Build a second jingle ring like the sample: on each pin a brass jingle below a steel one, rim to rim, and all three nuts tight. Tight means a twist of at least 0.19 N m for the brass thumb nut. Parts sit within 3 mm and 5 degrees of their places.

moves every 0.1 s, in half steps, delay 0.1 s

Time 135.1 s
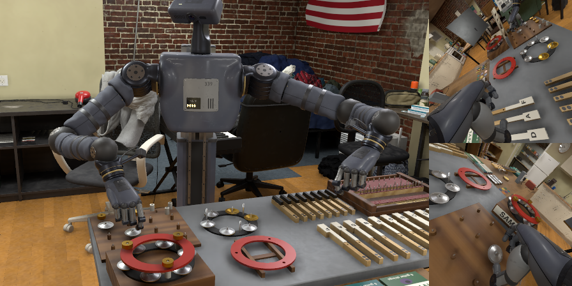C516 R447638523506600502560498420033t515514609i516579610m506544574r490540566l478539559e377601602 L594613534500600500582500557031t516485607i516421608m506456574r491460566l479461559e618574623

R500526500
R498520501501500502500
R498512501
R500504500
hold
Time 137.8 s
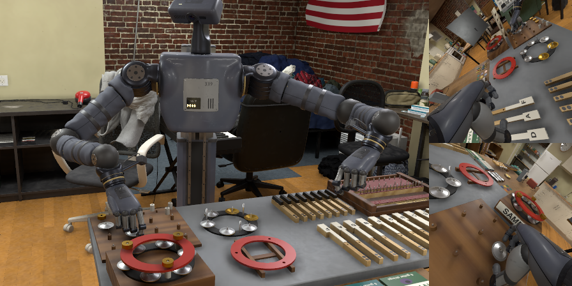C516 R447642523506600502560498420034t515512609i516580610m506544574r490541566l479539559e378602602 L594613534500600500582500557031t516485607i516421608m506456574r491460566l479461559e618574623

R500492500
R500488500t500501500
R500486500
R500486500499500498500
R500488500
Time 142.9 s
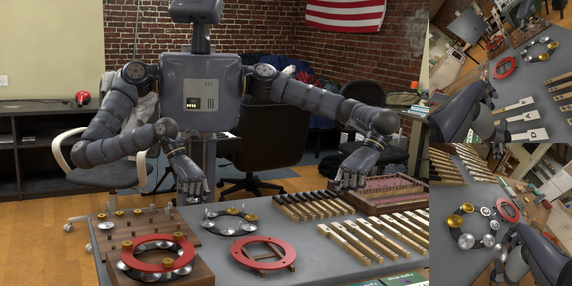C516 R491628551499600498572500431022t517521607i517572608m506544565r490542558l478541553e404611589 L594613534500600500582500557031t516485607i516421608m506456574r491460566l479461559e618574623

R585512558494502502500
R582514555494502502500
R575520549494502502500
R555530538496502502500
R534538525498502501500
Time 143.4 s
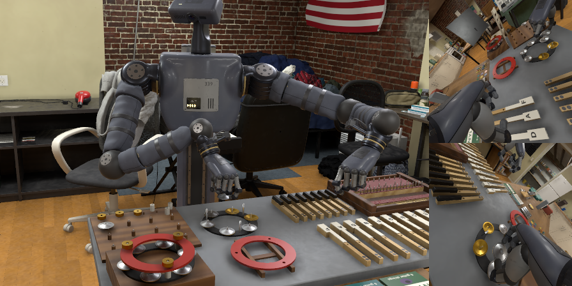C516 R512632565496600493571498429022t517521607i517572608m506544565r490542558l478541553e422616590 L594613534500600500582500557031t516485607i516421608m506456574r491460566l479461559e618574623

R515534511
R503526503
hold
hold
R500500500
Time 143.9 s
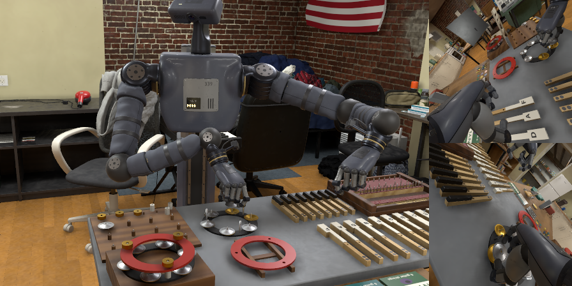C516 R516640568496600493570498429022t517521607i517572608m506544565r490542558l478541553e425619593 L594613534500600500582500557031t516485607i516421608m506456574r491460566l479461559e618574623

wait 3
R500500500
R500502500
R500506500
R500508500
R500512500
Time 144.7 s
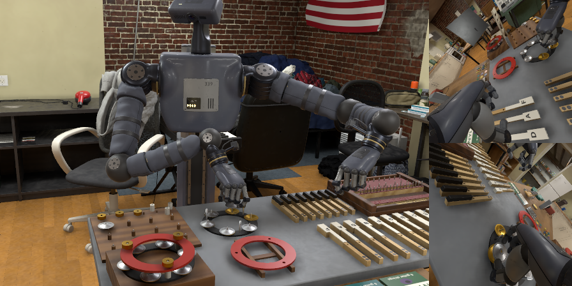C516 R516641568496600493570498429022t517521607i517572608m506544565r490542558l478541553e425620593 L594613534500600500582500557031t516485607i516421608m506456574r491460566l479461559e618574623

R500514500
R500516500
R500512500e497498497
R498508501
R498504501
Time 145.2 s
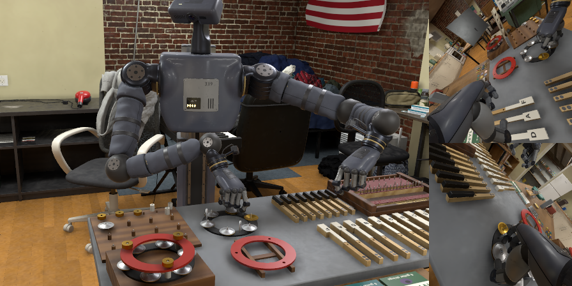C516 R516644568496600493570498429022t517521607i517572608m506544565r490542558l478541553e424620594 L594613534500600500582500557031t516485607i516421608m506456574r491460566l479461559e618574623

hold
hold
hold
Rt499501500i500497499
Rt501500500i500499500
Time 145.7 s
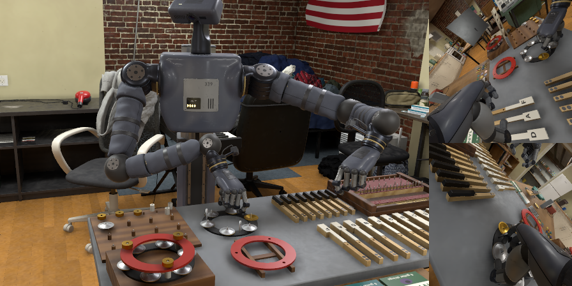C516 R516645568496600493570498429022t517521607i517572608m506544565r490542558l478541553e423620594 L594613534500600500582500557031t516485607i516421608m506456574r491460566l479461559e618574623

Rt500498500i500502500
Rt500497500i500503500
Rt498496500i500505500
Rt499495501i499506500m500500502r500500502l500500502
Rt499497500m500500505r500499505l501498503
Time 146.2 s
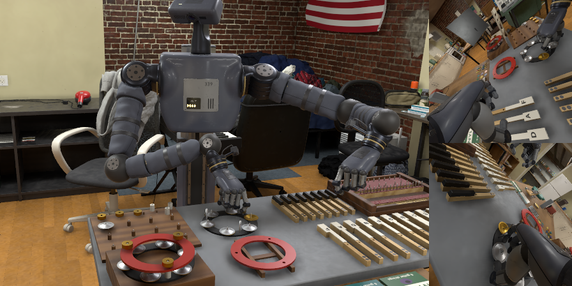C516 R516645568496600493570498429027t516517607i517576608m506544566r490542558l478541553e423620594 L594613534500600500582500557031t516485607i516421608m506456574r491460566l479461559e618574623

Rt500499500i499502500m500500506l501498503
Rm500500506r500499504l501499503
Rr500499503l500500502
R500492500r500500502l500500502
R500480500m500500501r500500502l500500502
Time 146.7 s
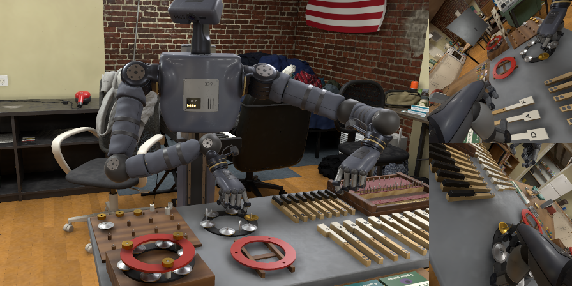C516 R516645568496600493570498429031t516515607i516579608m506544573r490540565l479539557e423620594 L594613534500600500582500557031t516485607i516421608m506456574r491460566l479461559e618574623

R497464499
R495446498500498500500
R481440491500496500500
R458450483503494501500
R435466475504490500500
